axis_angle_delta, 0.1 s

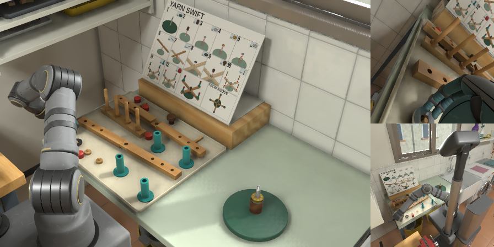R 323 415 24, 0 0 -100, 93 -38 0, 24, tips 12 20 104, 18 57 106, 4 55 105. Base. Camera -265 -717 991, 57 56 -61, 70 -72 0

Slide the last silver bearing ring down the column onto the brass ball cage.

position: 1.0 -1.4 2.0; gripper: 0.9; thumb: 0.1 0.9 -0.2; index: -0.1 -0.7 -0.2; middle: 0.0 -0.2 -0.1
base: 0.0 0.0 0.0
